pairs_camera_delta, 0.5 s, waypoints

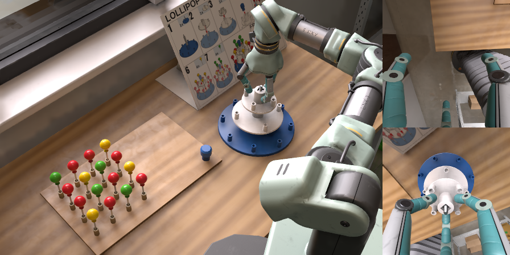R 187 -99 1409, 1 67 74, 97 19 -18, 40, tips 0 -30 146, 23 13 147, -24 14 147. L -256 332 758, 1 67 74, 31 -71 64, 142, tips 0 82 147, 71 -41 147, -71 -41 147. Base. Camera 1887, 0 -67 -74

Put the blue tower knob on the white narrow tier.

R: position x=-5 y=-19 z=-28 grip=+5 thumb thumb_x=+0 thumb_y=-1 thumb_z=+0 index index_x=+3 index_y=+2 index_z=+0 middle middle_x=-3 middle_y=+1 middle_z=+0 | L: position x=+0 y=+0 z=+0 rotation rx=+0.1 ry=+0.0 rz=+0.0 | base forward=+0 left=+0 turn_left=+0.0
